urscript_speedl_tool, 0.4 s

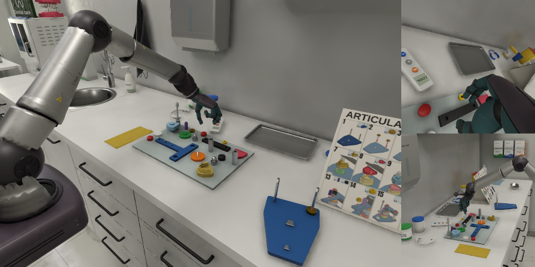R 27 437 916, 2 100 0, 100 -2 6, 40, tips 15 20 125, 24 75 125, 6 74 125, -10 40 66, -22 39 60. Base. Camera 549, 0 48 88, 100 1 0

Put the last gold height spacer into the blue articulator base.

speedl(in_tool([0.179, -0.108, 0.086, 0.00, -0.01, -0.12]), a=5)
rq_move(149)
set_thumb([0.000, 0.000, 0.000])
set_index([0.000, 0.000, 0.000])
set_middle([0.000, 0.000, 0.000])
set_ring([0.000, 0.000, 0.000])
set_little([0.000, 0.000, 0.000])
set_base([0.000, 0.000, 0.000])
